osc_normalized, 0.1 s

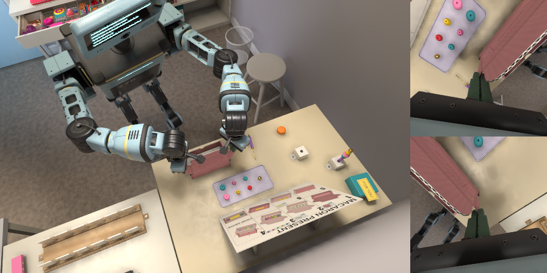R 622 -55 881, 0 2 -100, 76 -65 -1, 1. L 675 154 878, 1 0 -100, -98 -19 -1, 1. Base. Camera 983 -141 1752, -42 23 -87, 57 82 -6

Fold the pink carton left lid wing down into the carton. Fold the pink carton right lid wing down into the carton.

[-0.008, 0.008, 0.002, -0.002, 0.002, -0.114, 1.00, -0.011, -0.001, 0.000, -0.003, -0.001, 0.126, 1.00, 0.000, 0.000, 0.000]
